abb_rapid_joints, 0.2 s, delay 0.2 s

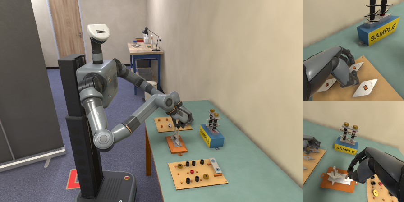R joints 19 44 -22 123 43 -79 52, 549 -153 166, -9 32 -94, 100 3 -9, 6, tips 17 31 123, 25 61 125, 6 45 64, -14 43 57. L joints 32 46 -53 98 32 -50 71, 618 123 19, -4 -34 -94, -99 -9 7, 11, tips 17 -26 108, 26 -64 109, 6 -44 74, -13 -40 66. Torso joints 667. Base. Camera 478 -1142 754, -8 91 -40, 100 9 0
T_ROB_R: MoveAbsJ [19.4,44.3,-21.9,123.4,42.5,-79.4,51.6], vmax, fine, tool0;
T_ROB_R: g_MoveTo 5.7;
T_ROB_R: Set_thumb [17.1,30.6,123.1];
T_ROB_R: Set_index [24.8,61.0,124.8];
T_ROB_R: Set_middle [5.6,44.7,63.7];
T_ROB_R: Set_ring [-13.6,43.1,56.7];
T_ROB_L: MoveAbsJ [32.3,46.2,-53.0,97.7,32.1,-50.2,70.8], vmax, fine, tool0;
T_ROB_L: g_MoveTo 11.1;
T_ROB_L: Set_thumb [17.3,-26.5,107.8];
T_ROB_L: Set_index [25.5,-64.3,109.3];
T_ROB_L: Set_middle [5.6,-43.9,74.4];
T_ROB_L: Set_ring [-13.1,-40.1,66.4];
Set_torso [666.6];
Set_base [0.0,0.0,0.0];

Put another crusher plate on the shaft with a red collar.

T_ROB_R: g_MoveTo 0.0;
T_ROB_R: Set_thumb [18.6,36.0,121.9];
T_ROB_R: Set_index [23.7,54.9,123.1];
T_ROB_R: Set_middle [5.6,44.7,63.6];
T_ROB_R: Set_ring [-13.5,43.2,56.7];
T_ROB_L: MoveAbsJ [32.4,46.4,-52.8,98.1,32.3,-50.6,70.8], vmax, fine, tool0;
T_ROB_L: g_MoveTo 0.0;
T_ROB_L: Set_thumb [17.7,-31.5,105.7];
T_ROB_L: Set_index [25.5,-58.2,107.0];
T_ROB_L: Set_middle [5.6,-43.9,69.8];
T_ROB_L: Set_ring [-13.1,-40.1,61.7];
